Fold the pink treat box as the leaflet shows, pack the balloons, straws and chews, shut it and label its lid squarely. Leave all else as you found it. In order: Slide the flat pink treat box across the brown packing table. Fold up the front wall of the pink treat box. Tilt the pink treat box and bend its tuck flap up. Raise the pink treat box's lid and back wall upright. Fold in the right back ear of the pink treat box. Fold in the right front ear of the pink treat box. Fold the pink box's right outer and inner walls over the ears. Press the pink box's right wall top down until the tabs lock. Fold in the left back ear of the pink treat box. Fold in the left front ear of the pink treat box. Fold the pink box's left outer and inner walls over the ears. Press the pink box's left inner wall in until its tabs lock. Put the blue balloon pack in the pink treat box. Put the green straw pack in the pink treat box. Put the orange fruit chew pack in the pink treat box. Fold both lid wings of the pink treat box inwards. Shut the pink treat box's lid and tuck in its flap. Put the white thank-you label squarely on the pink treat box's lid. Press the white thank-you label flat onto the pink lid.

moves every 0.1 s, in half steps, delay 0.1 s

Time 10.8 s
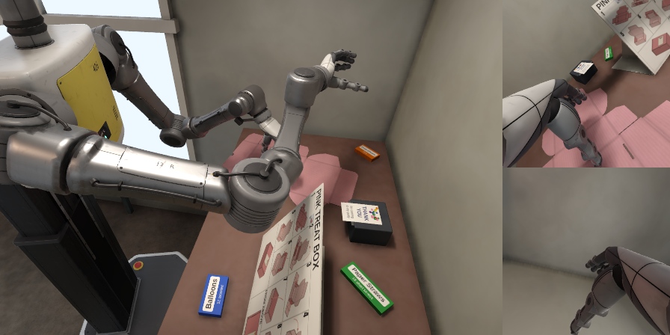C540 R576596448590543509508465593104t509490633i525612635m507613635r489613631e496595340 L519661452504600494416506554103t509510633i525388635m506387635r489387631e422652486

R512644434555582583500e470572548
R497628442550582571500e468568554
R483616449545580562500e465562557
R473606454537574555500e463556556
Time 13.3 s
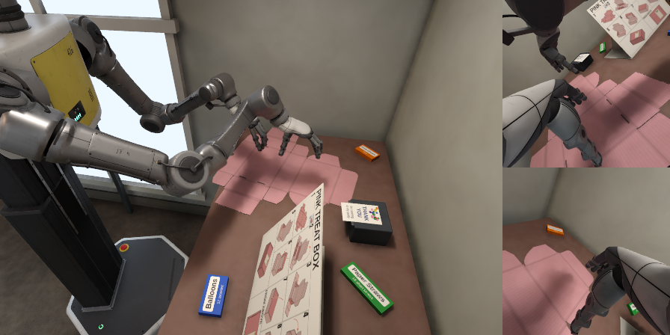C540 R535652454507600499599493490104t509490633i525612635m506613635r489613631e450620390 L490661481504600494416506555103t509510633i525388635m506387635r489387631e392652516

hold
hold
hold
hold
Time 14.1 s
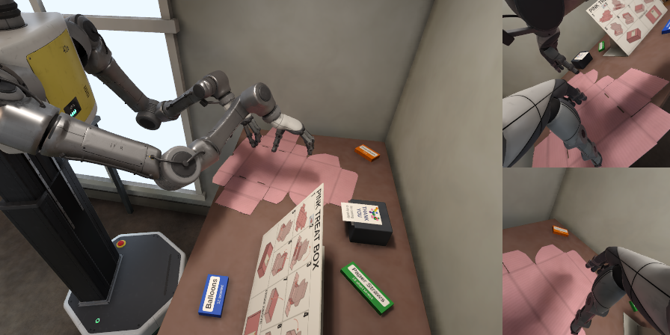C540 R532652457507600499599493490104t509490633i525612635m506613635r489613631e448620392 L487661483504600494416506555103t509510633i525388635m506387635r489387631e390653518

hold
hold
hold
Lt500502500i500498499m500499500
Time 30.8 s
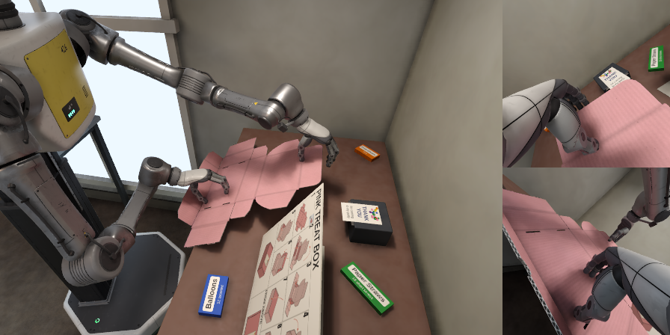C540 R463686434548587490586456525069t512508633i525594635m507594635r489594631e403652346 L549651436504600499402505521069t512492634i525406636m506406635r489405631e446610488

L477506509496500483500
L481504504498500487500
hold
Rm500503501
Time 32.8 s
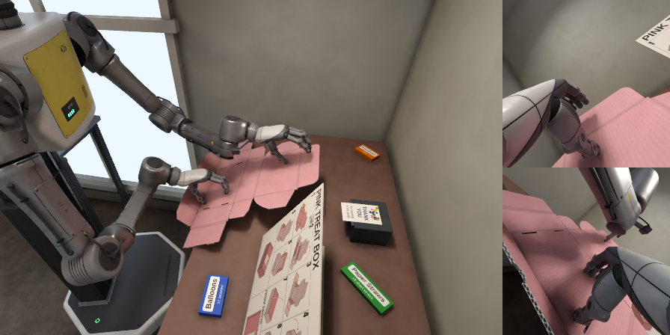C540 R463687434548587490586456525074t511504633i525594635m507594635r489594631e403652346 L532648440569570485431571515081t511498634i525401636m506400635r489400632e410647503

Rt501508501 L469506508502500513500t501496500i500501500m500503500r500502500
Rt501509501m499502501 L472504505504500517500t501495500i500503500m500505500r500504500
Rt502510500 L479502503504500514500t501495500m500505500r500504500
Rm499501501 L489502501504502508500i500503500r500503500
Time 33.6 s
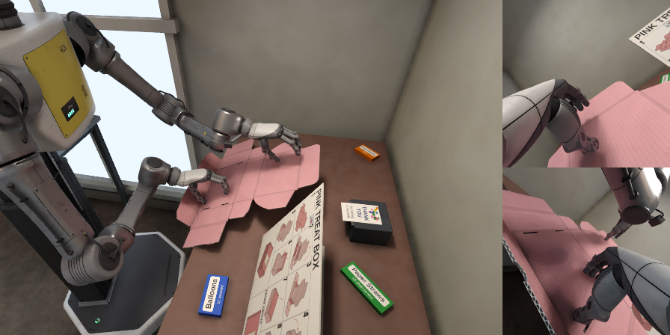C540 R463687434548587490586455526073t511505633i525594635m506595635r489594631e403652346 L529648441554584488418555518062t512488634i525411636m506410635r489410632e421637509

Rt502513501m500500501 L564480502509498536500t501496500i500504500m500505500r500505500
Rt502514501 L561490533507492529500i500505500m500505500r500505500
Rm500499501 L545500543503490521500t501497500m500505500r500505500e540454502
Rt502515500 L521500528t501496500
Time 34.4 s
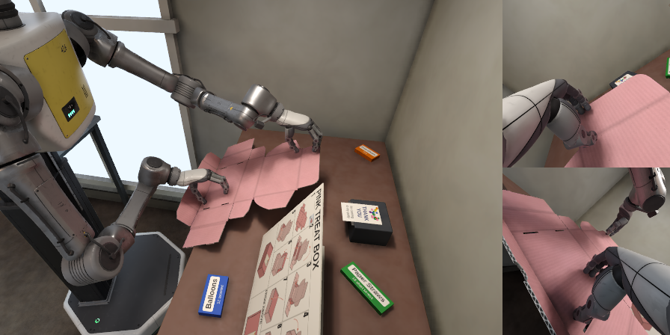C540 R463686434548587490586456525073t511506634i525594635m506596636r489594631e403652346 L542646447530595494406531515044t514480634i525420636m506419635r489419632e436623508

Rt503517499m500497500 L506496481503502503500t499507500i500492500m500493500r500492500
L508492472502504504500t498510500i500490500m500490500r500490500
Rt503517499m500496500 L508492472502504504500t499509500i500491500m500491500r500491500
L509492474502502504500
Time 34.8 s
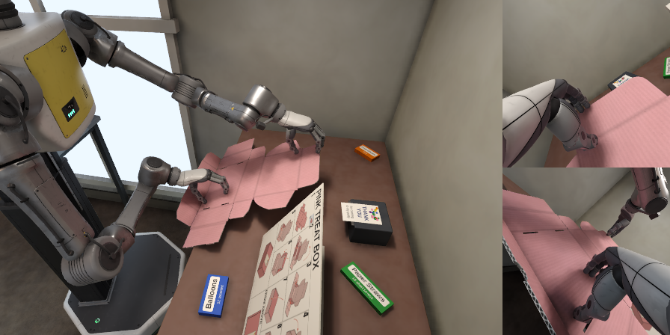C540 R463687434548587490586456525071t512507634i525594635m507595635r489594631e403652346 L544645443528596495406529517062t512488634i525410636m506410636r489409632e438620504

Rt503516499 L508496475502502507500
Rt503516500m500495500 L508498478502502507500
L509504484501502508500
L509512489502502510500
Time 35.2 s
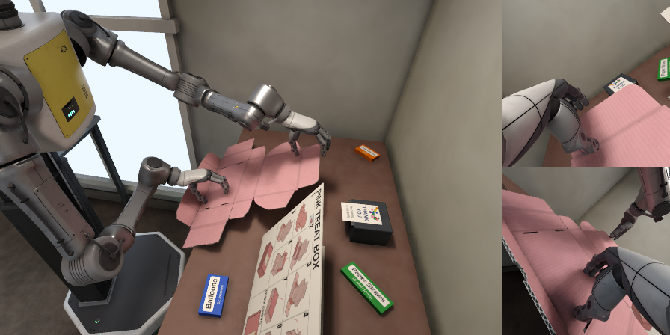C540 R463687434548587490586456525070t512509634i525594635m507595635r489594631e403652346 L545645438524597496405524519069t512492634i525406636m506406636r489406632e441617499

L510518495504502514500
Rm499495500 L504524498502500513500
L497524500501500508500
Rm499494501 L486524504500500500500
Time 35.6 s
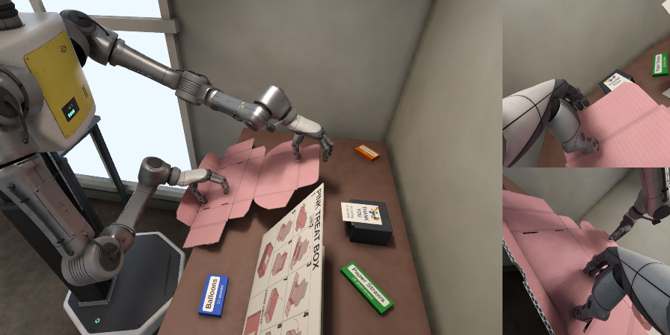C540 R463686434548587490586456525069t512508634i525594635m506595635r489594631e403652346 L546649437515599497403516520069t512492634i525406636m506406636r489406632e443615496

Rm500495501 L478516508499500489500
L475508508495498478500
L479500506493500468500
Rm500495500 L481496504491500464500
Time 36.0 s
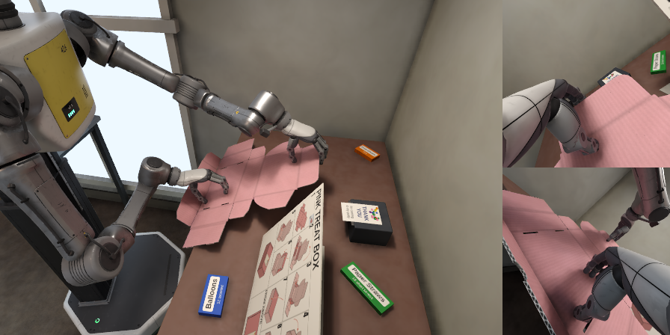C540 R463686434548587490586456525069t512509634i525594635m506594636r489594631e403652346 L542651438525597496405526519071t512492634i525404635m506406636r489405632e437623501

Rt502515500 L481496504491500461500i500503500e448556524
L482498503493500468500i500504500r500502499
Li500505500
Rt502514500m500497500 Li500506500
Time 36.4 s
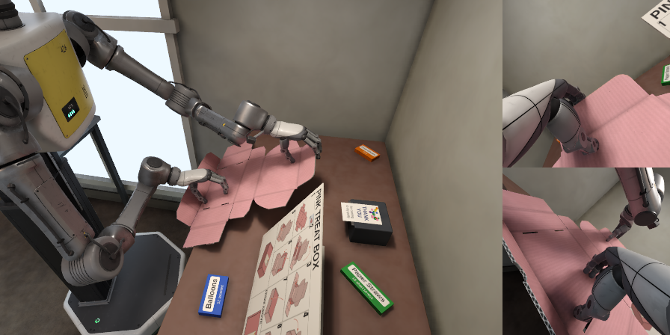C540 R463687434548587490586456525068t512509634i525594635m506592635r489594631e403652346 L540649439547588491414548518070t512491634i525403635m506406636r489404631e429632504

Rm500498500 Lr500503500
Rm500499500 Li500507500
L496504502496500489500r500503500
L488504505495500475500t500502500
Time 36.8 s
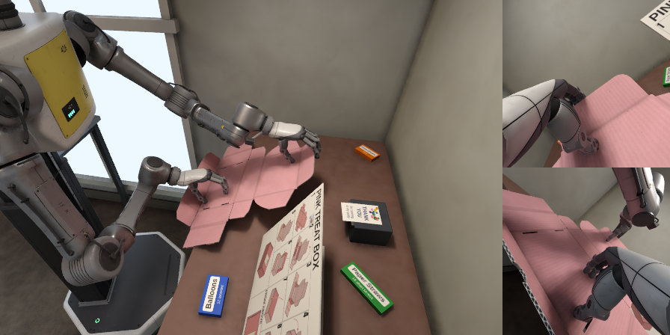C540 R463687434547588490586456525068t512509634i525594635m506592635r489594631e403652346 L540649439547588491414548518070t512492634i525405635m506406636r488405631e428632504

Rm500500501 L479506509493498465500t499503500i500504501m500498500r500501500
Rm500501500 L472504508491498464500t499504500r500499500e433556493
L466506506493500471500t499506500i500503501m500498500r500498500e440544499
Rt502513500 L462508507497502479500t499506500i500503501m500498500r500498500e449534507
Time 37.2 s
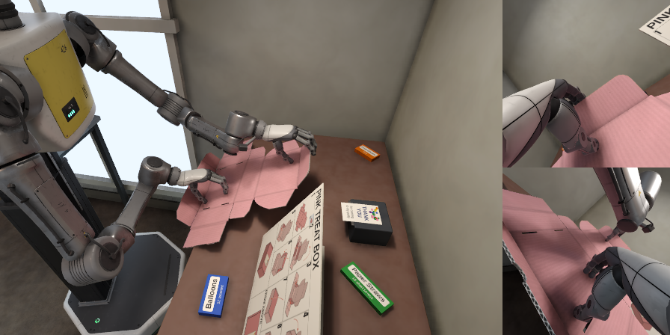C540 R463687434547588490586456525068t512509634i525594635m507592635r489594631e403652346 L536648440565575488426566514072t512493634i525403635m506404636r488404631e417642504

L462510507i500503501m500497500r501498500
Rm499502500 L462510507r501498500
L464508509500500500500t501496500i500501500m500504500r500501500
Rm499502501 L465506507500500503500i500499500r500501500
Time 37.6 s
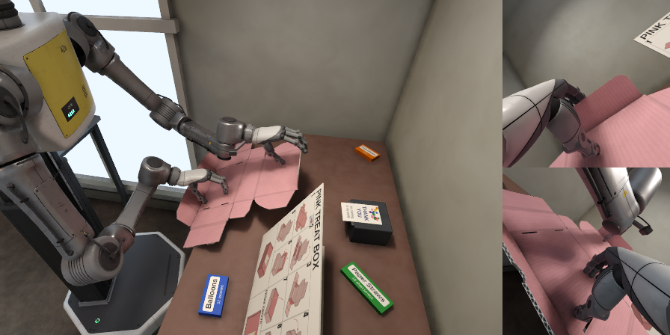C540 R463687434547587490586456525068t512509634i525594635m506592635r489594631e403652346 L529649441570571486431571514080t511497634i525400636m506402636r489401631e409646506

Rm500502501 L469506505502500507500t501495500
L475504505504500511500t500497500i500503500m500501499
L485504503502500513500t500490500i500508500m500504499r500502500
Rt502512500 L497502500502500510500t501480499i499513501m500508499r500504500
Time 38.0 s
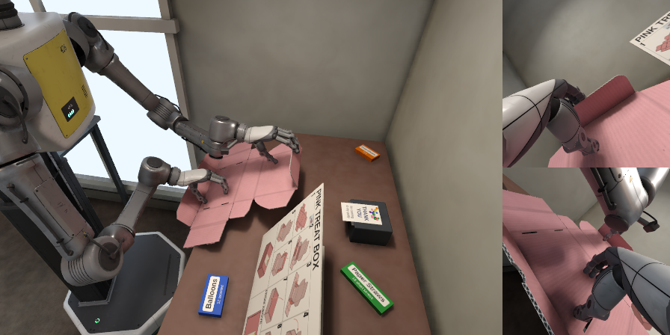C540 R463687434548587490586456525068t512509634i525594635m506593635r489594631e403652346 L523650443566574487427567515074t512492634i525401635m506402635r489401631e408646510

Rm500503501 L517494496502500513500t501472496i499517500m500511499r500505500
L541484492505500525500t500479496r500505500
L557478488507500535500t501479494i499520497m500516498r500505500e598428499
L563476488509500539500t497517503i501502500m500504501r500509500
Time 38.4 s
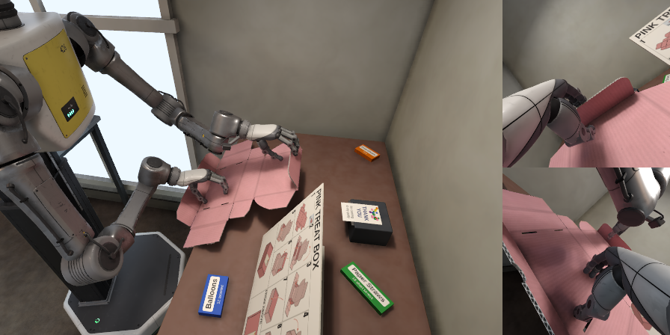C540 R463687434548587490586456525068t512509634i525594635m506593635r489594631e403652346 L528649442555583489419556516034t516464631i524415636m506413634r489407631e420638510

L561480505509496536500t497518504i501496500m500499501r500502500
Rm500504501 L558488533505492528500m500498501r500503500
Rt502511500 L543496545503492518500i500502500m500502500r500506500
Rm501504501 L521500528
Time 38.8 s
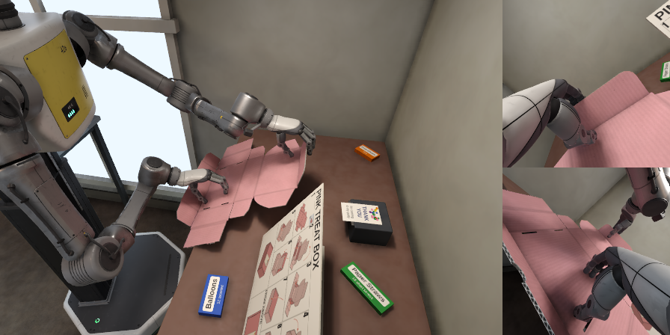C540 R463687434548587490586456525068t512509634i525594635m506593635r489594631e403652346 L539647446535593494408536515047t514479634i525414635m506416635r489412631e433626509

L506500508502498501500i500504500
hold
Rt501509500
hold
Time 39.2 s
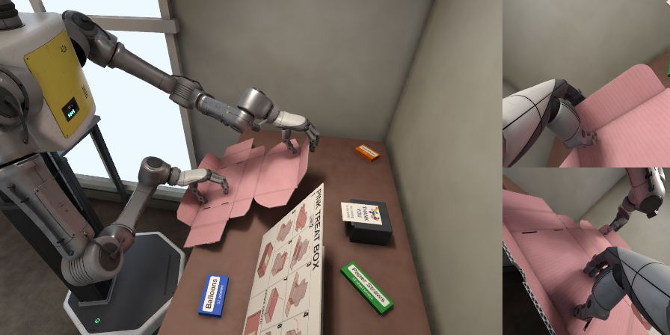C540 R463687434548587490586456525068t512510634i525594635m507594635r489594631e403652346 L540647448534594495407534514044t514479634i525419635m506419635r489418631e434625509

Rm500503502
Rt501508501 L501500498
hold
hold
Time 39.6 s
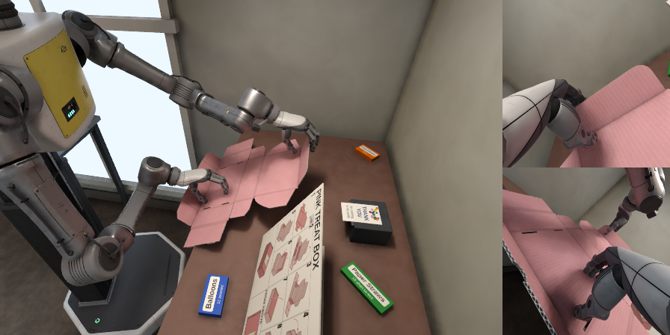C540 R463686434548587490586456525068t512510634i525594635m507593636r489594631e403652346 L541647448534594495407534514044t514479634i525419635m506419635r489418631e434625509

Rt501507500
Rm500504500
L502500504500500503500
Rt501506500 L501496524501496514500
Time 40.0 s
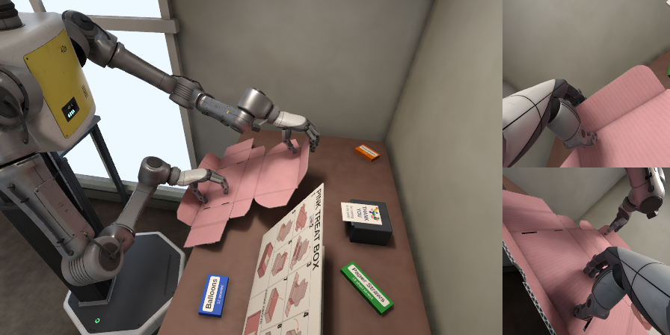C540 R463686434548587490586456525068t512510634i525594635m506594635r489594631e403652346 L541647448533594495407534514044t514479634i525419635m506419635r489418631e434625509

L500492547503494524500
L499490560504494529500
Rt501505500 L501490561503494531500e526454525
L501490561504492532500
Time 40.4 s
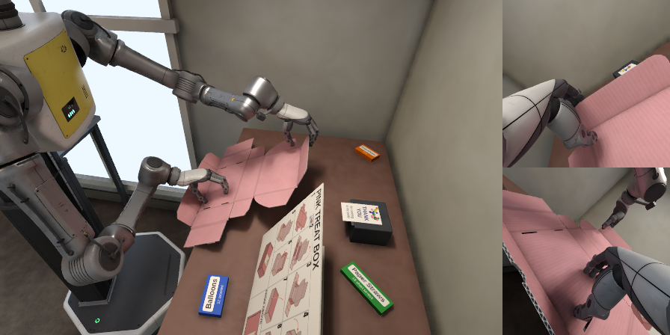C540 R463686434548587490586456525068t512509634i525594635m506593635r489594631e403652346 L540646459515599498402515510044t514479634i525419635m506419635r489418631e438618514

L502492557504492532500
Rt501505500 L499508544503492534500
L500526528501494533500
Rm500505501 L498538512502496528500
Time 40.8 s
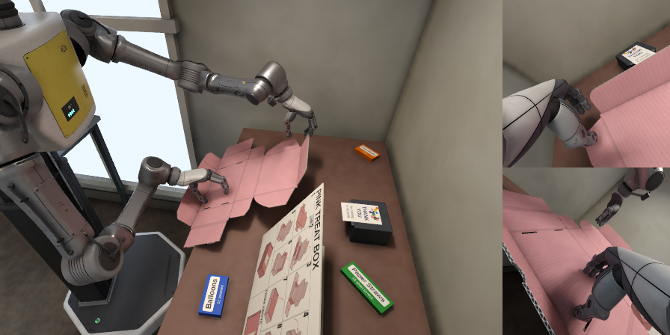C540 R463686434548587490586456525068t512509634i525594635m506593635r489594631e403652346 L539647468492600500400492505044t514479634i525419635m506419635r489418631e442611514

Rt501504500 L499546502502496525500
L494546498502496523500
L490540499503496518500
L480526502502498510500
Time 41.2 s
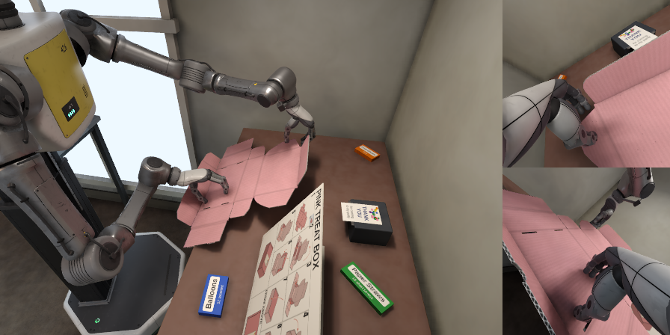C540 R463686434548587490586456525068t512509633i525594635m506593635r489594631e403652346 L537656469476597500403476502044t514479634i525419635m506419635r489418631e445609508

R511512493500500500500 L475514505
R514514493502500513500 L476502506500502500500
R516514493506500526500t500503501 L482494506500506497500
R518516491508500533500e519490490 L486492504500506497500
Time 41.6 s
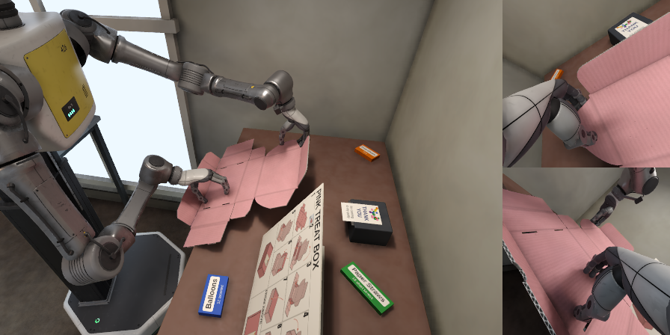C540 R463687434539592492590464524068t512509634i525594635m506593635r489594631e403652346 L532657470475597501403475503044t514479634i525418635m506419635r489418631e442612511

R518516491507500535500e523490491 L487494502500504497500
R516518493509500536500m501506502e524490494 L485496503500502494500
R515520492509500536500e521490494 L482498503500500494500
R512524492509500536500e519488496 L480498502500500494500i500502500
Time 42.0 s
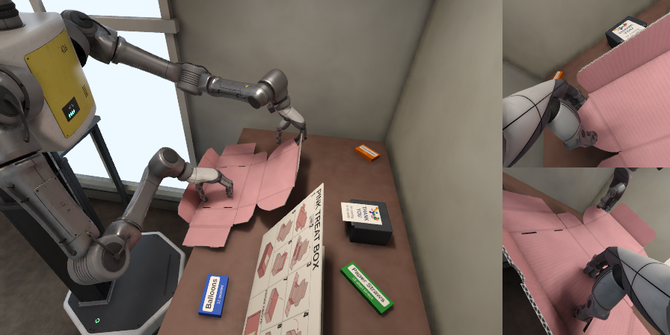C540 R465687434515599498596486523068t512509634i525593635m506593635r489594631e408650345 L529657470479598501402479505045t514479634i525418635m506419635r489418631e439615515

R511526493506500534500e520490498 L475498505500502494500t500503500i500499500m500498500r499498500
R505526494505500522500t500503500e513494498 L456480512499508486500t499506500i500495500m500494500r499494500
R501524496m500507502e503498497 L435462521498514477500t499509500i500490500m500491500r500490500e444530578
Rm500508502e496500499 L429462521495510478500t498510500i500488500m500490501r500488500e441528576
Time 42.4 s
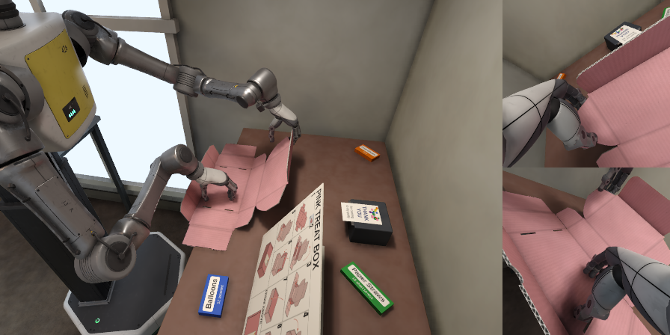C540 R466688434500600501597500523068t512508634i525593635m507592634r489594631e412648344 L521653473489599501401489510057t513485634i525411635m506413635r488411631e432620525

R495522496497500503500 L436474517493504484500t498511500i499486499m500490500r500489500
Rm500508502 L444482513492502488500t499508500i499489499m500491500r500493500
Rm500508503 L446484512493500489500t499505500m500493500r500497500
Rt500502500 L446484512493500489500m500496500
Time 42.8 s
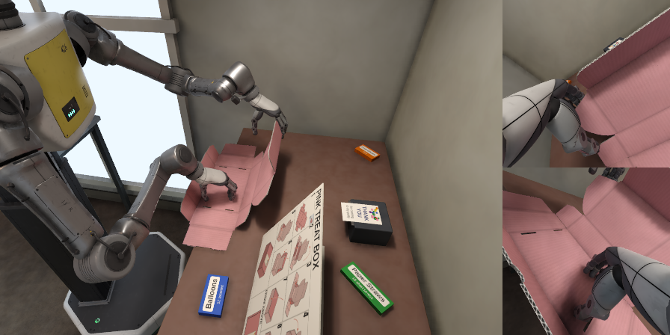C540 R466688434500600501597500523068t512509634i525594635m507593635r489594631e412648344 L509648475501600497401501512082t511496634i524394634m506400635r488400631e420625536

Rt500501500 L444486510492500488500i500502501m501500500
R498524496 L444490513492500488500i500504501m500502500r501502500
Rm499509503 L444494513492500488500i500506501m500503500
L444496513492502488500i500507501
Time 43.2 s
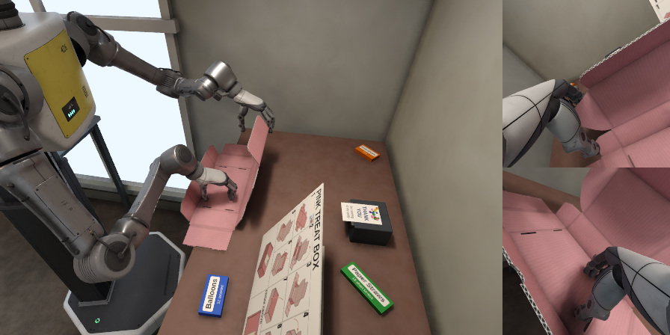C540 R466688434500600501597499523068t512509634i525594635m507593635r489594631e412648344 L498645478511599491401512512082t511497634i524396635m507400635r489400631e408631542

L443500512490502487500i500506501r500501500
Rt500501501 L443502512490502487500i500506501
Rm499510503 L444506513492502488500
L444510513492502491500i500504500
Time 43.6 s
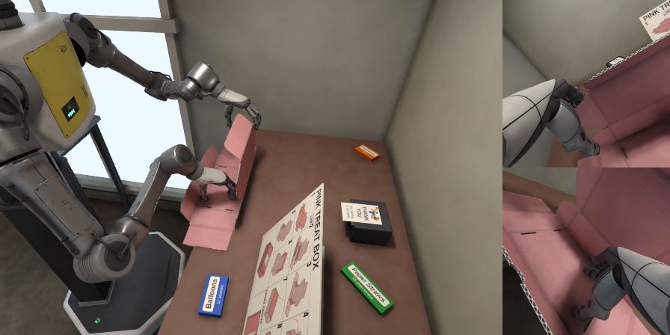C540 R466688434500600501597500523068t512509634i525594635m507593635r489594631e412648344 L486645480521597485403522512079t511497634i525401636m507401635r489401631e393636547

L444512513491502489500
Rt500500499m499511503 L437518515490502487500e399518520
L432522516492502485500i500502500e389516516
L453518510493500489500
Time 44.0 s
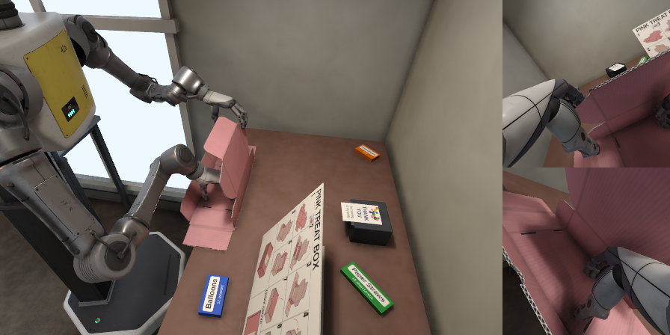C540 R466688434501600501597499523068t512509634i525594635m506593635r489594631e412648344 L474648482529593478406532512079t511497634i525402635m507401635r489401631e373639550

hold
Rm500511502 Li500501500
Rt500499501m500511502
Rm500512502
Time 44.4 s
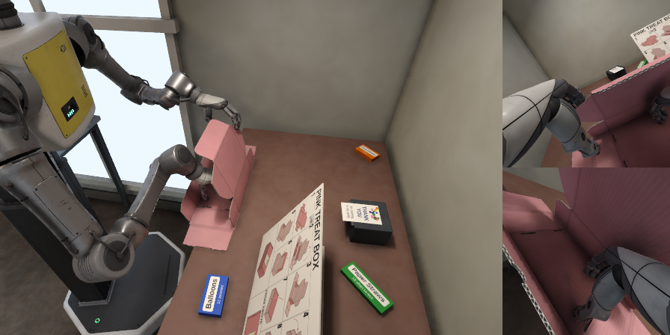C540 R466688434501600501597499523068t512509634i525594635m506593635r489594631e412648344 L472649483531592477407534511079t511497634i525402635m507401635r489401631e369640550

Li500501500
hold
Li501500500e489524473
Rt500498500 Le479548438
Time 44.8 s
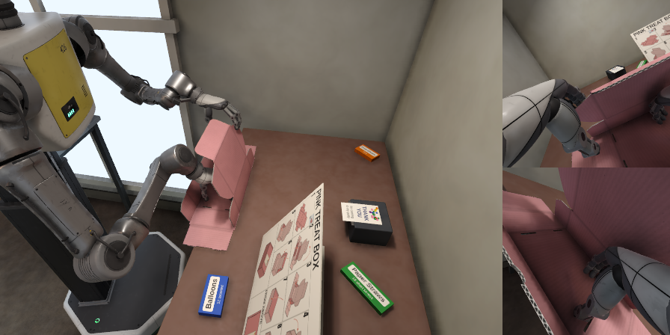C540 R466688434500600500597499523068t512509634i525594635m506593635r489594631e412648345 L472649483531592477407534511079t511497634i525402635m507401635r489401631e368642548

Rm500513502 Le476560414
Li500501501e478556405
Li499501501e482552398
Rt500497500 Le485546393
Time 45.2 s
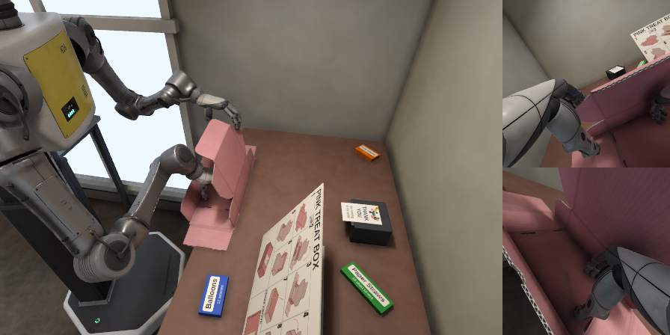C540 R466688434501600500597499523068t512509634i525594635m506593635r489594631e412648345 L472649483531592477407534511079t511497634i525401636m507401635r489401631e363653530

L500500500i499501500e491540390
Rm500513502 Le496534387
Rm500514502 Le502526383
L500500497502500501500e504516399
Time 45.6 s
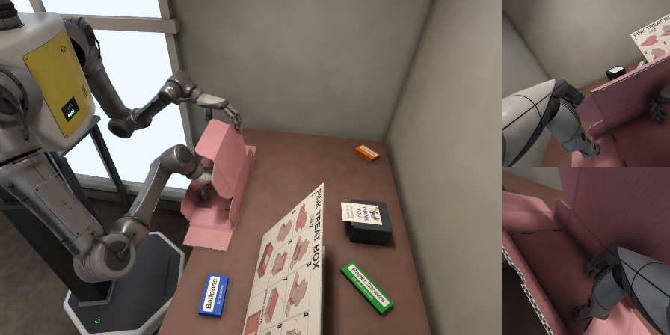C540 R466688434500600501597499523068t512509634i525594635m506593635r489594631e412648345 L472649483531592476407534511079t511497634i525401636m507401635r489401631e362661507

Rt499496500 Le505506441
L500500500
Li500501499
hold
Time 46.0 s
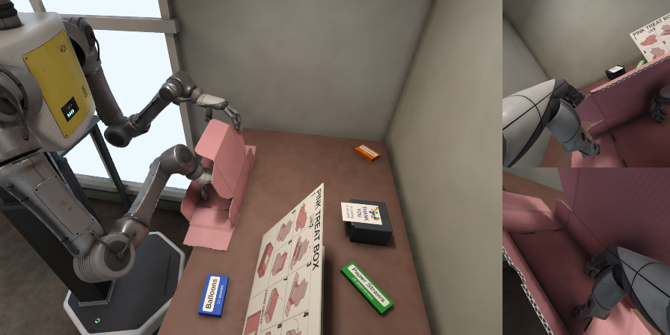C540 R466688434501600501597499523068t512509634i525594635m507593635r489594631e412648345 L472649483531592477407534512079t511497634i525401636m507401635r489401631e363661499

hold
Rm500515502 L513498500488506508500e522494548
Rt499495499 L526498504475510518500e543482594
L532496509468512523500e553474605
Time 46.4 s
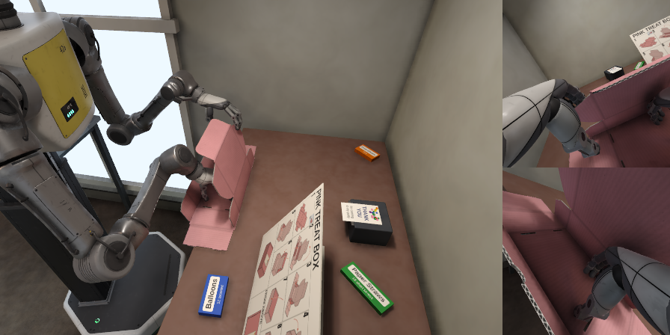C540 R466688434500600501597499523068t512509634i525594635m507594635r489594631e412648345 L474649482525592469405530512079t511497634i524401635m507401635r489401631e367660508

L532496509468512523500i501501501
L530496505468514523500
L530498502468514523500
L529506503468512523500
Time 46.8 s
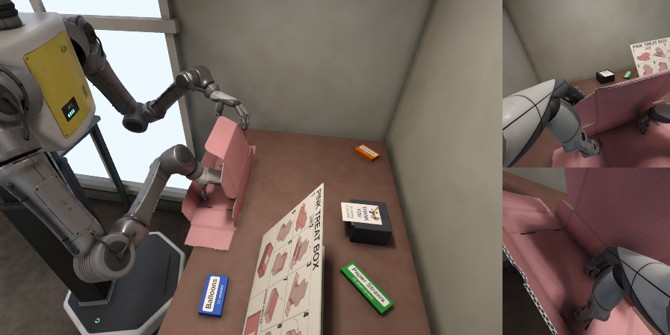C540 R466688434501600501597499523071t512508633i525594635m507595635r489594631e412648345 L480648483506584447403517516079t511497634i525401636m507401635r489401631e378655520

Rm500512502 L526518504468510523500
Rt499497500 L524530502468510520500
Rt499497501 L524534499468510520500i499501500
L524538499468510520500
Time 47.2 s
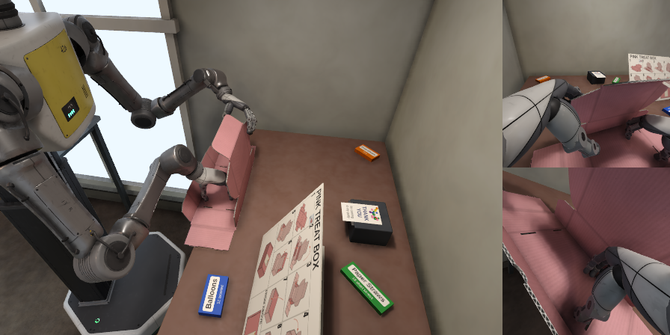C540 R466688434501600501597499523070t512508634i525594635m507595635r489594631e412648345 L484653483490569429403507521079t511497634i525401636m507401635r489401631e384653522

Rm500511503 L523540498468508520500
L518542494470506517500
R497524495 L515544489477504512500
Rt500497500 L509548484486502507500
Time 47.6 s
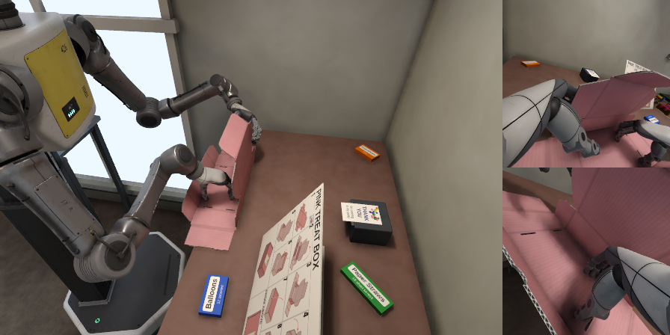C540 R466688434501600501597499523070t512508634i525594635m506595636r489594631e412648345 L488660481478550416403501526079t511497634i525401636m507401635r489401631e389652520

Rm500511502 L502550479493498505500
L499552476496496502500
Rt500498500 L498552475498494499500e486514467
Rm500510502 L494552476509488492500
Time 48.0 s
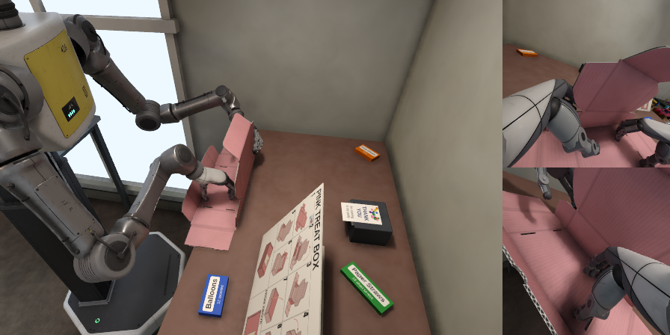C540 R466688434501600501597499523070t512508634i525594635m506595636r489594631e412648345 L488671477479546414403500524079t511497634i525401635m507401635r489401631e388654515

L491548479516480487500e447522476
Rt500498499 L490540481518474481500e431518494
L490534484519472477500e428516502
L490530484518472476500r500499500e428516489
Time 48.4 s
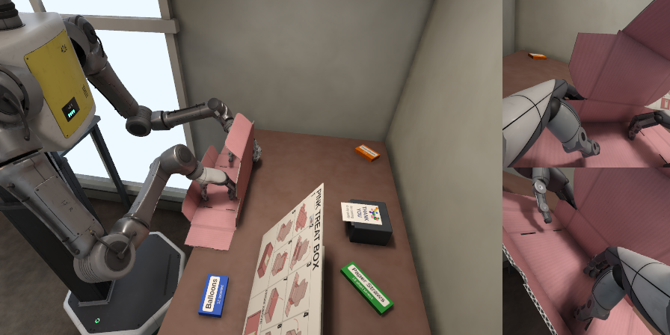C540 R466688434501600501597499523070t512508634i525594635m506595635r489594631e411648345 L487680474499558418401510508079t511497634i524402635m507401635r489401631e376658513

Rm500509502 L492526485515474476500e435514484
L495522488510482485500e459506489
L497520495r499500500
Rm500508502 L498520496
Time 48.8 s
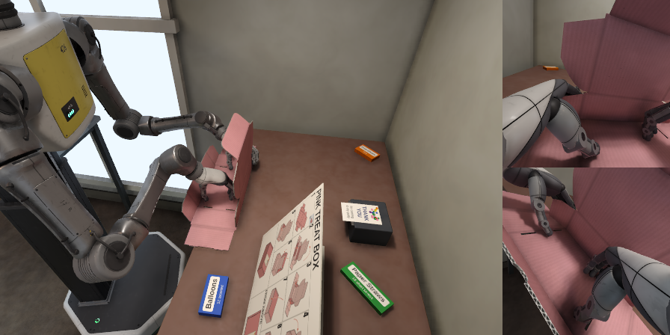C540 R466688434501600501597499523070t512508633i525594635m507595635r489594631e411648345 L487684472515563424402521497079t511497634i525401635m507401635r489400631e368659510

Rt500498501 L498520499500500500500i500502500
L498522499r500501500
Rm500507502
Rm500506502
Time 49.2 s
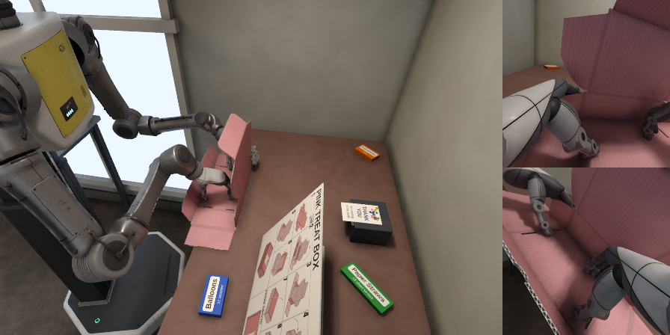C540 R466688434501600501597499523070t512509634i525594635m507596635r489594631e412648345 L487685472514563424402519497077t511495634i525402635m507401635r488401631e368659511

Rm500505502 Lt500502500
Lt500503500
Rm500504502 L500520497r501500500
L500522497t499504499
Rt499496500
Rm499503502
